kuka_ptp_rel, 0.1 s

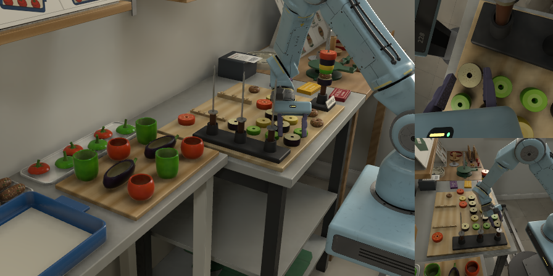R joints 7 40 -22 117 14 78 -17, 414 -79 45, -30 54 -79, 88 48 0, 54. Torso joints 466. Camera -20 1098 636, 45 -78 -45, -86 -51 2

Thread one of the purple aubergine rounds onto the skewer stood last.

PTP_REL {A1 -0.07, A2 0.25, A3 0.09, A4 0.11, A5 0.40, A6 -0.39, A7 -0.04}
